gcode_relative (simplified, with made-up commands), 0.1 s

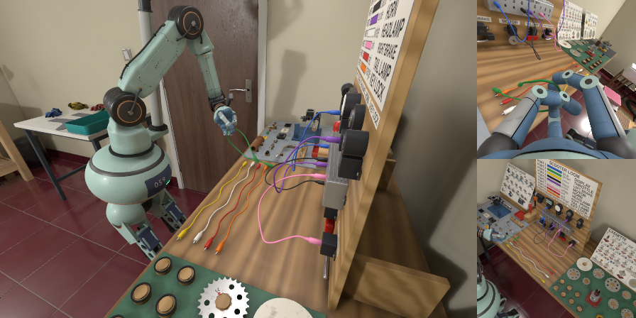R 316 169 1002, 64 -74 -20, -77 -61 -17, 13, tips 0 28 103, 7 -3 140, -7 -3 140. Base. Camera 658 -554 1305, -35 80 -48, 92 38 -4

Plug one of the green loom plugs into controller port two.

G91 G1 X-2.3 Y2.3 Z-1.0
